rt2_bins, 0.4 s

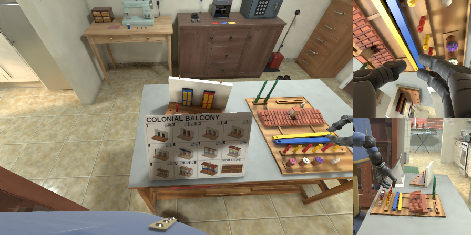R 740 -454 926, 15 48 -86, -98 -1 -18, 19, tips 0 -22 176, 15 20 178, -15 20 178. Base. Camera 127 21 1483, 60 25 -76, 38 -93 -1

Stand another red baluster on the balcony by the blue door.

0 130 96 100 128 128 129 223 128 128 128 128 128 128 128 128 128 128 128 128
